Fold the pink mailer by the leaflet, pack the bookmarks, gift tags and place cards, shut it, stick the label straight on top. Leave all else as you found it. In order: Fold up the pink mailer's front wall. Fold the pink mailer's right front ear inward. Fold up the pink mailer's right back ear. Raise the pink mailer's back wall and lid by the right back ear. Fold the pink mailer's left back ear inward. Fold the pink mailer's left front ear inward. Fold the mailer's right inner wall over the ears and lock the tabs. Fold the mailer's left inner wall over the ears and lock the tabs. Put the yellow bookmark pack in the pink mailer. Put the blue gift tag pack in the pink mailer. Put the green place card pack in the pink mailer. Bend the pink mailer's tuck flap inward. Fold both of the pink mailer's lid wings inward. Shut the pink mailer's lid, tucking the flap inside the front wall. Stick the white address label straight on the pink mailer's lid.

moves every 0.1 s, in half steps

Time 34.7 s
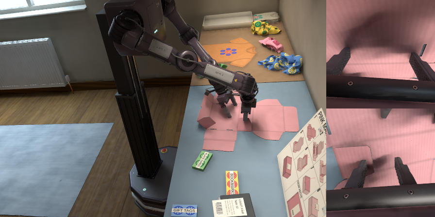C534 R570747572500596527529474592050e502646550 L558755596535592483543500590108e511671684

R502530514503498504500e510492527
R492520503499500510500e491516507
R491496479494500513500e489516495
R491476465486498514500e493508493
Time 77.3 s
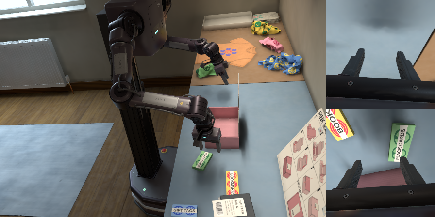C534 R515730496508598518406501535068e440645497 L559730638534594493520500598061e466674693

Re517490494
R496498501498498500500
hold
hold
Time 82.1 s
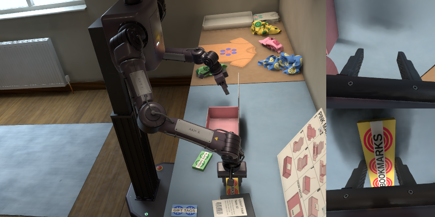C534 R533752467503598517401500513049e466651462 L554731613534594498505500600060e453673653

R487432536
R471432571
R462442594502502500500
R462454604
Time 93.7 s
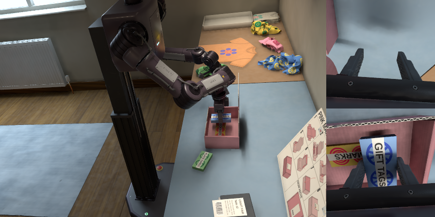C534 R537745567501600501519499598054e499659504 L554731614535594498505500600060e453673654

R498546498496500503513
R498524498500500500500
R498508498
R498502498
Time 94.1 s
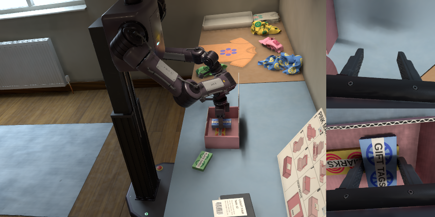C534 R537752567500600500519500598067e498660507 L554731614535594498505500600060e453673654

hold
hold
hold
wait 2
R500466500503496494500
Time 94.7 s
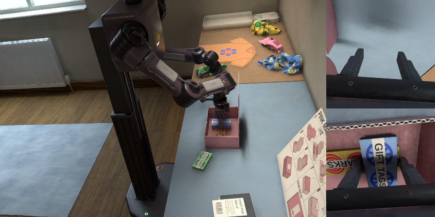C534 R537752567500600500519500598067e498660506 L554731614535594498505500600060e453673654

R500432498505490489503e504486459
R496406488506482485500e504480441
R488400473506472483500e496476428
R467430436500456488500e491460408
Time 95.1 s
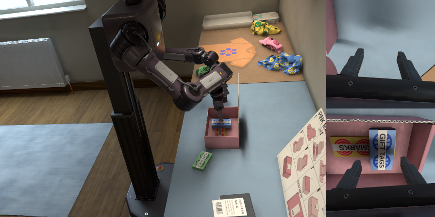C534 R537734564510599505505495600070e498656494 L554731614535594498505500600060e453674653

R446470400493442495500e479452394
R438492383490438497500e459454393
R437498379488436500500
R435502382488436502500
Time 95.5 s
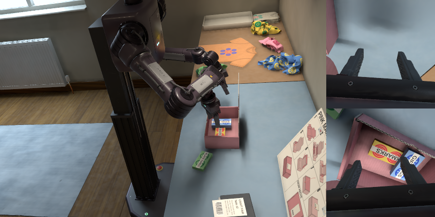C534 R525730541511599503460502592070e490646471 L554731614535594498505500600060e453673653

R436506386490438503503
R436514388491438507500
R439522391494440513500
R450522412496450513500
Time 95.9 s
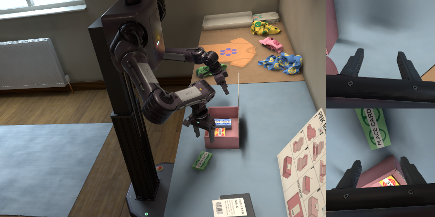C534 R511733516505600501423503564072e473636454 L553730613535594498505500600060e453673653

R463518436495464511500
R480510468497480506500
hold
hold
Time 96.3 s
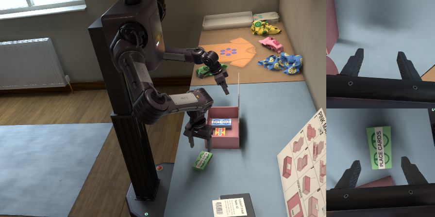C534 R506735507500600500413500549073e469633451 L554731613535594498505500600060e453673653

hold
R498498500
hold
hold
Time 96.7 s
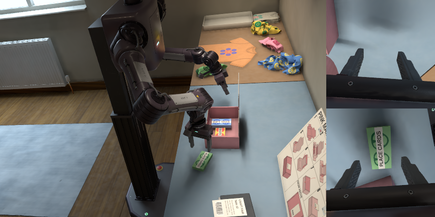C534 R506735507500600500413500550073e469633451 L554731613535594498505500600060e453673653

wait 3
R500498502
hold
R498500502
hold
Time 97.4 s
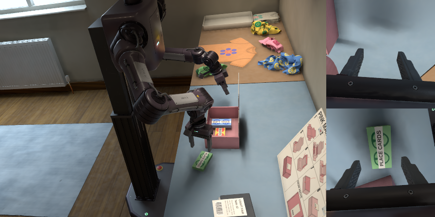C534 R506735507500600500413500550073e469633451 L554731613535594498505500600060e453673653

hold
R498530500500500500496e506506503
R498562498e510522513
R498580498e510530517
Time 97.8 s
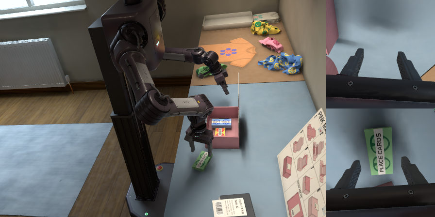C534 R506744507499600500413500550073e470635453 L554731614535594498505500600060e453673653

R498582498
R498558500
R496528501500500498481
R498510500
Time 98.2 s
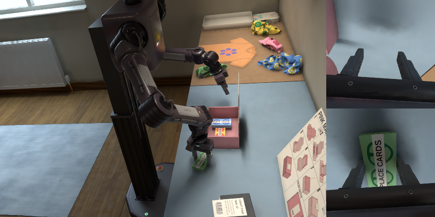C534 R506755506500600500413500550055e471641456 L554731613535594498505500600060e453673653

R498504502
hold
hold
hold
R498472502502504500500
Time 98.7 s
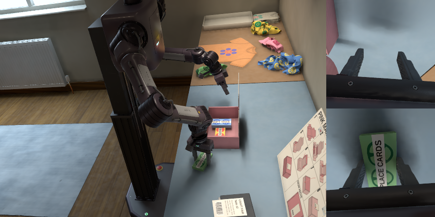C534 R506755506500600500413500550054e471641456 L554731613535594498505500600060e454673653

R498438502502508498500
R500406500500512498500
R503392508500516498500
R520412530503532495500e514478496
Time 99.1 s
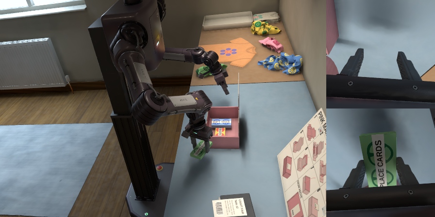C534 R507735508502600501420501560054e468634451 L553730613535594498505500600060e453673653

R536444556505550495500
R548472572506560497500
R553492579508564497500
R553498579507564495500
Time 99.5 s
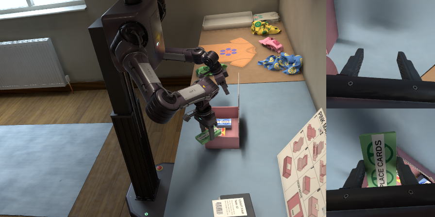C534 R518730524506600504455499589054e477638457 L554731614534594498505500600060e453674653

R551498580507564495500
R549498578507564495500
R549498576507564495500e549532560
R546498570507558495500
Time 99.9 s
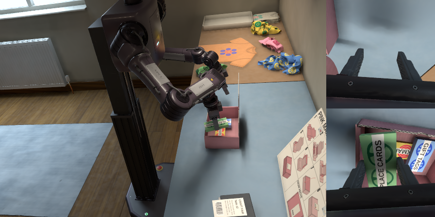C534 R529730541512599505501495600054e488647470 L554731614535594498505500600060e453673653

R540498559506548497500
R521498533504528497500
R505496509502510498500
R498498498
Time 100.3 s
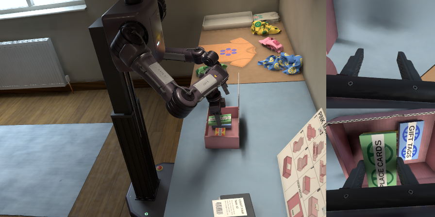C534 R534730547514599505519493598054e492650477 L554731614535594498505500600060e453673653

hold
hold
hold
hold
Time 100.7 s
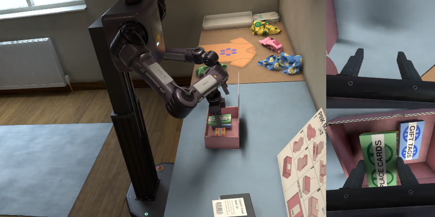C534 R533730547514599505519493598054e492650477 L554731614535594498505500600060e453673653

R498500498
hold
R498498498
hold
hold
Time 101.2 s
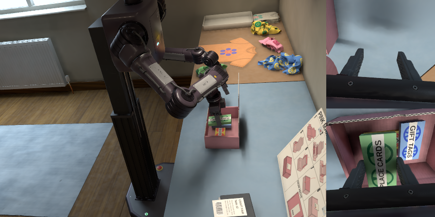C534 R533730546514599505519493598054e492650477 L554731614535594498505500600060e453673653

R498526500497500506500
R498556500494500515500
R498574500495500519500
R498576500494500517500
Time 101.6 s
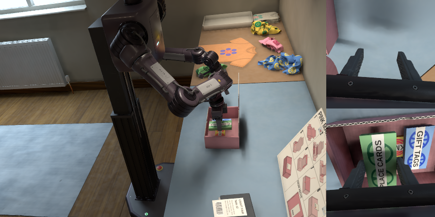C534 R534741546505600501519498598054e494653483 L554731614535594498505500600060e453673653

R498564500497500510500
R498546498498500502513
R498526498
R498510500
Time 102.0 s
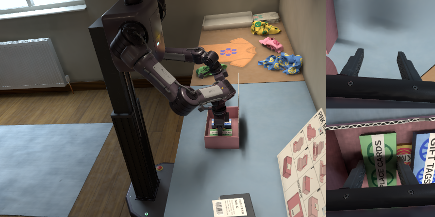C534 R533751546500600499519501598054e495656488 L554731614535594498505500600060e453673653

R498504500
hold
hold
hold
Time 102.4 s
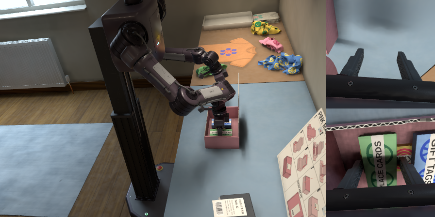C534 R534752547500600499519500598067e495656488 L554731614534594498505500600060e453674653

hold
hold
hold
R500468500501500494500e504486483 L492476499497504476506e487466568
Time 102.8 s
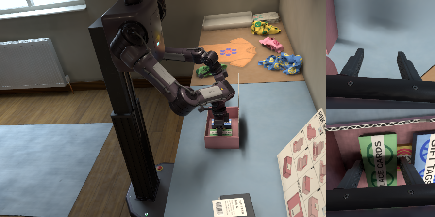C534 R533752547500600499519500598067e495656488 L554731614535594498505500600060e453673653

R502436500502500488500 L486454498493510452513e481426630
R501412496503500479500 L475442497494514442500e490412631
R501402490504500473497 L475438495494514440513
R504416471505500465500 L480440489503518445500
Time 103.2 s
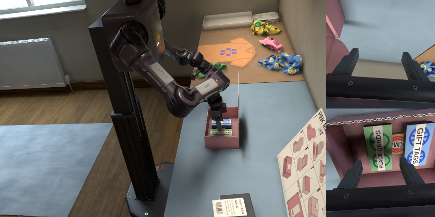C534 R534734546515599502519495598067e492651478 L550719613567573489514501599078e450657678

R505438451508500456500 L487444480512520452500
R502452441508498455500e398462401 L493448475517520459500
R501464449504496457500 L494460471522520469500
R504474459503494461500 L496470470523520479500
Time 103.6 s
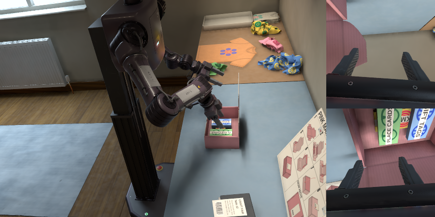C534 R535723535545589507514485598064e475643459 L548709608584552484528483595078e447654680

R507478461501492466500 L500474474524518483500
R509478460501490464500 L504476471526518484500
R511480460499486460500 L505476463532520485500
R514480458496484456500e454494486 L504474457536522485500
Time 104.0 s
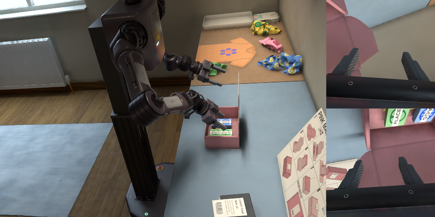C534 R537719527566574512502482598064e464634451 L549703601587545482538460584078e449658676

R516480455493480452500 L504472453540526484500
R518480451491474447500 L507470447548530481500
R520478453488472443500 L508468442554532481500
R518480455489474447500 L508466438556532480500
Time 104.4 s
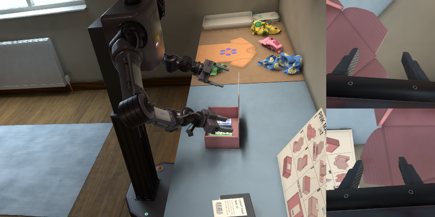C534 R541715516586545523478493597064e457634449 L550697589589540478546429554078e452664670

R510484470493482463500 L508466438556532478500
R503492490498492482500 L508466438554534479500
L506466443554532481500
R499498504 L505468445552530481500
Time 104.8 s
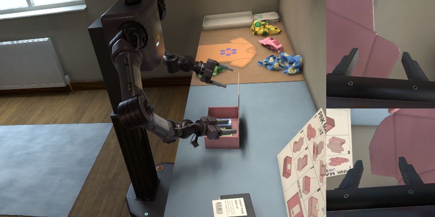C534 R542713512591531529469500595064e456635450 L552689575589537472541409509078e459671662

L502476459538524485500
L502488482517512494500
hold
L499498504500500500500
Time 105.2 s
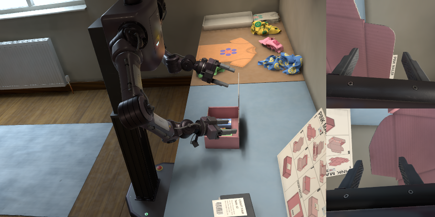C534 R542713512591531529470500595064e456635450 L553686569588537469535407488078e462673659

hold
hold
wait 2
R499498504
hold
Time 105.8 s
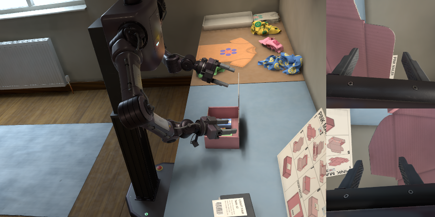C534 R542713512591531529470500595064e456635450 L553686569588537469535407488078e462673659

hold
hold
L520514495
L541530486
L546534486
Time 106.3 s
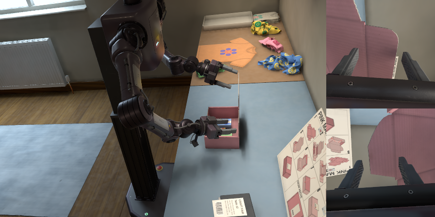C534 R542713513591531529470500595064e456635450 L558690568588537469535407488078e465674657

L541528488
L523520493500500498500
L506516499497500496500
L494516503497500492500
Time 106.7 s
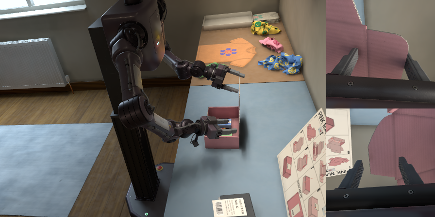C534 R542713512591531529470500595064e456635450 L564694566589534469533406490080e468675655

L490518503496500486500
L492520503495500480500
L492520503495500476500
L488520504495502478508
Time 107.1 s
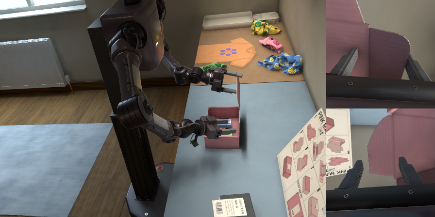C534 R542713512591531529470500595064e456635450 L563694566593517468516401495082e467675655

L484520504496502484500
R500498502 L477522507499500490500
L467526509499500496500
L459534510
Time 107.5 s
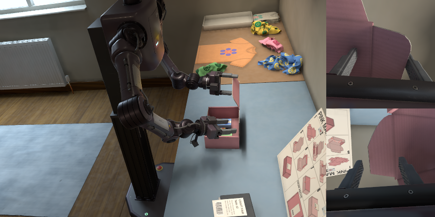C534 R542713512591531529470500595064e456635450 L559695566594505468505400499083e464675656

L457538510
L459540510
L465540509
L473540508
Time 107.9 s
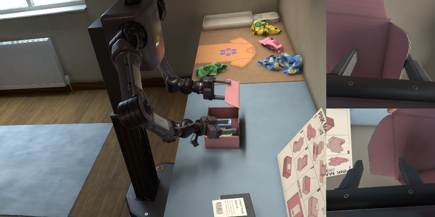C534 R542713512591531529470500595064e456635450 L551703568594506468506400499081e460674656

L480538505
L486532504
L494518503
L506486499
